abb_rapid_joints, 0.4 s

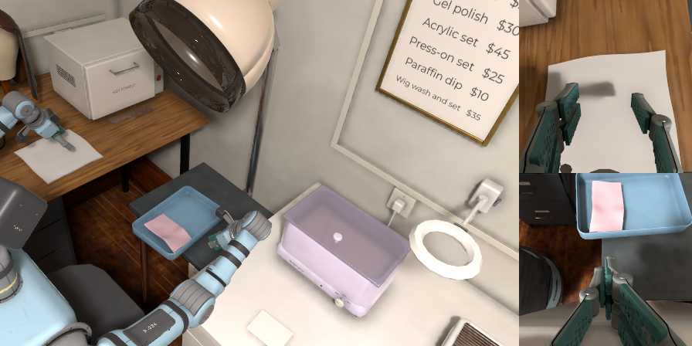R joints 63 -7 49 34 -106 108, 541 -7 777, -1 57 -82, 100 0 0, 0. L joints 28 75 85 67 -85 -11, 430 589 843, 50 14 -85, -3 -98 -18, 61. Torso joints 133. Camera -64 -542 1780, 62 43 -66, 66 -74 14
T_ROB_R: MoveAbsJ [63.3,-7.3,49.4,33.8,-105.8,107.7], vmax, fine, tool0;
T_ROB_R: g_MoveTo 0.0;
T_ROB_L: MoveAbsJ [27.6,75.3,85.0,66.8,-85.0,-10.9], vmax, fine, tool0;
T_ROB_L: g_MoveTo 61.1;
Set_torso [132.9];

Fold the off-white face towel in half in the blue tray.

T_ROB_R: MoveAbsJ [63.4,-7.3,49.2,33.8,-105.8,107.7], vmax, fine, tool0;
T_ROB_L: MoveAbsJ [29.2,73.0,78.2,67.4,-86.6,-12.1], vmax, fine, tool0;
